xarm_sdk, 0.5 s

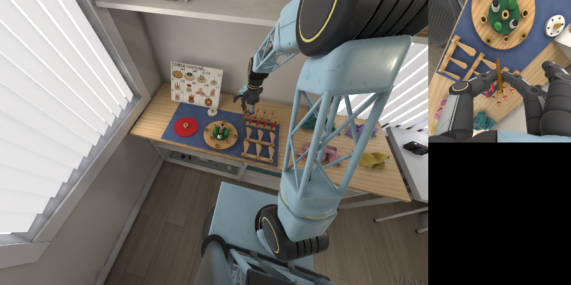R 643 199 256, 6 3 -100, 82 57 7, 6, tips 0 -17 175, 30 95 176, 0 12 177, -30 95 176. Base. Camera 5 221 899, 49 13 -86, 26 -96 0
arm.set_servo_cartesian([642.8, 198.8, 255.8, 176.2, 0.6, 124.8])
arm.set_gripper_position(34)
arm.move_thumb(0.0, -17.1, 175.0)
arm.move_index(30.3, 94.8, 175.7)
arm.move_middle(0.0, 12.3, 177.4)
arm.move_ring(-30.3, 94.9, 176.4)
base.move(0.0, 0.0, 0.0)

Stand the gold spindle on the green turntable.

arm.set_servo_cartesian([585.9, 321.2, 229.7, 176.5, -0.1, 120.5])
arm.set_gripper_position(0)
arm.move_thumb(0.0, -5.1, 169.6)
arm.move_index(30.3, 94.4, 175.8)
arm.move_middle(0.0, -7.7, 168.4)
arm.move_ring(-30.3, 94.5, 176.7)
base.move(-0.1, 0.0, 0.0)
